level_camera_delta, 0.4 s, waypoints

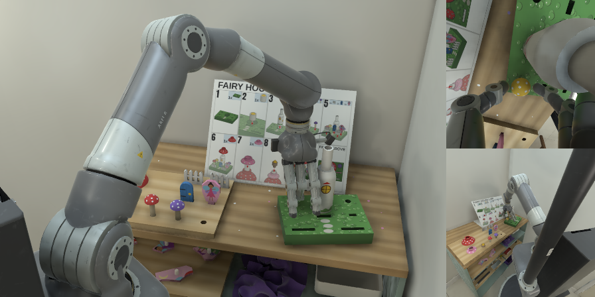R 186 749 1074, 1 100 -5, 15 -6 -99, 44, tips 0 -34 176, 30 102 173, 0 33 178, -30 103 173. Camera 828, 0 50 86, 100 0 0

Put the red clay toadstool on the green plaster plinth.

R480460500502500501504t500497500i500521485m500501500r500521484
